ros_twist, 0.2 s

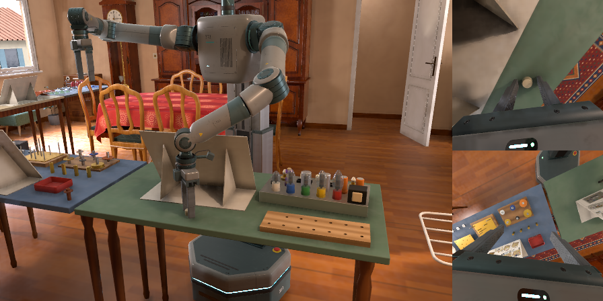R 519 -461 1237, 0 0 -100, 26 97 0, 128. L 646 230 815, 0 0 -100, 53 85 0, 52. Base. Camera 1523 1029 1394, -78 -56 -29, -58 81 -2

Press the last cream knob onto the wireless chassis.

right_twist: {linear: {x: 0.000, y: 0.000, z: 0.000}, angular: {x: 0.00, y: 0.00, z: 0.00}}
right_gripper: {position: 0.128}
left_twist: {linear: {x: -0.003, y: 0.003, z: 0.001}, angular: {x: 0.00, y: 0.00, z: 0.00}}
left_gripper: {position: 0.012}
cmd_vel: {linear: {x: 0.000, y: 0.000}, angular: {z: 0.00}}
